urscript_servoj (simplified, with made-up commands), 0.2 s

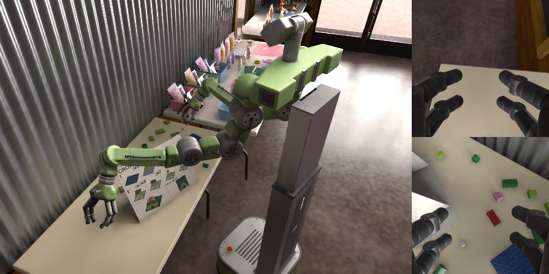R joints -14 5 48 62 59 -102 81, 611 56 285, 32 55 -77, 87 -50 0, 76, tips 18 -46 147, 18 46 147, -18 46 147, -18 -46 147. L joints 59 23 56 25 118 97 -65, 294 808 320, -28 58 -76, 91 42 0, 43, tips 18 30 146, 18 -30 147, -18 -30 147, -18 30 147. Torso joints 780. Base. Camera -493 1067 1279, 54 -59 -60, -74 -68 1
right: servoj([-0.2459, 0.0834, 0.8396, 1.0739, 1.0360, -1.7852, 1.4114])
right: rq_move(102)
right: set_thumb([0.018, -0.046, 0.147])
right: set_index([0.018, 0.046, 0.147])
right: set_middle([-0.018, 0.046, 0.147])
right: set_ring([-0.018, -0.046, 0.147])
left: servoj([1.0246, 0.3988, 0.9739, 0.4450, 2.0513, 1.6911, -1.1289])
left: rq_move(167)
left: set_thumb([0.018, 0.030, 0.146])
left: set_index([0.018, -0.030, 0.147])
left: set_middle([-0.018, -0.030, 0.147])
left: set_ring([-0.018, 0.030, 0.147])
set_torso([0.780])
set_base([0.000, 0.000, 0.0000])

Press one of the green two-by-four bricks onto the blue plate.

right: servoj([-0.2463, 0.0804, 0.8417, 1.0765, 1.0364, -1.7867, 1.4128])
right: rq_move(101)
left: servoj([1.0259, 0.3968, 0.9760, 0.4461, 2.0522, 1.6916, -1.1304])
left: set_index([0.018, -0.030, 0.146])
left: set_middle([-0.018, -0.030, 0.146])
left: set_ring([-0.018, 0.030, 0.146])
set_base([0.046, 0.008, 0.0145])
